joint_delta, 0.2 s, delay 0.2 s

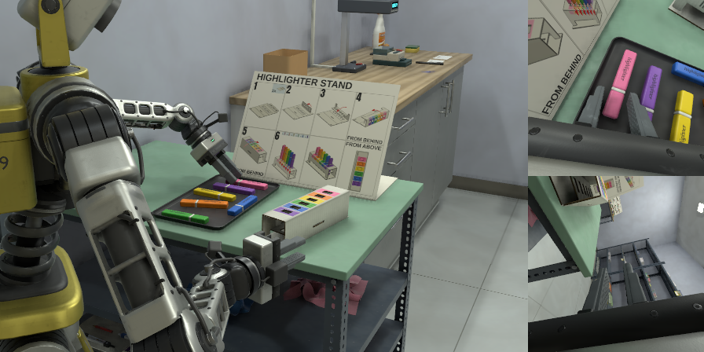R joints 10 48 -62 119 -72 -41 16, 423 -106 917, 92 39 0, 0 -1 100, 22. L joints 25 66 -32 73 -71 52 -61, 513 428 877, 53 -46 -71, -66 -75 0, 34. Torso joints 439. Base. Camera -81 -1064 1434, 39 86 -33, 91 -41 1

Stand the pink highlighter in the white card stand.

L498494499492500497493500
